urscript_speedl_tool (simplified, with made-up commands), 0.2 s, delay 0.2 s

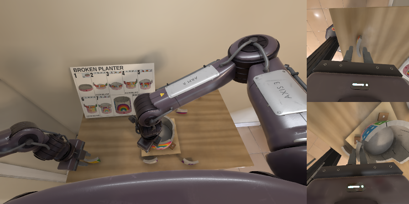R -12 597 179, 0 100 0, 54 0 84, 10. L -305 636 119, 15 99 0, 3 0 100, 30. Base. Camera 699, 0 82 57, 100 0 0

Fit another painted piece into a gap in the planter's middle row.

right: speedl(in_tool([-0.001, 0.033, 0.012, 0.00, 0.00, 0.00]), a=5)
right: rq_move(254)
left: speedl(in_tool([0.000, 0.000, 0.000, 0.00, 0.00, 0.00]), a=5)
left: rq_move(185)
set_base([0.000, 0.000, 0.00])
